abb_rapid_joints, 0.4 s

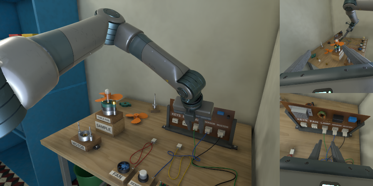R joints 108 8 114 115 -60 -65 70, 500 -658 102, 48 -23 -85, -42 -91 1, 36. L joints 47 34 -25 113 -85 60 -25, 619 52 310, 25 -95 -20, -97 -25 -3, 128. Torso joints 678. Base. Camera -120 -516 463, 94 13 -33, 13 -99 -1
T_ROB_R: MoveAbsJ [108.3,7.6,114.1,115.1,-60.5,-64.9,70.3], vmax, fine, tool0;
T_ROB_R: g_MoveTo 35.7;
T_ROB_L: MoveAbsJ [46.7,33.6,-24.8,112.8,-85.1,60.3,-25.1], vmax, fine, tool0;
T_ROB_L: g_MoveTo 128.0;
Set_torso [678.3];
Set_base [0.0,0.0,0.0];

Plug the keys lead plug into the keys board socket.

T_ROB_R: MoveAbsJ [106.3,2.2,118.5,127.7,-51.9,-68.5,62.0], vmax, fine, tool0;
T_ROB_L: MoveAbsJ [46.7,33.6,-24.8,112.7,-85.1,60.3,-25.0], vmax, fine, tool0;
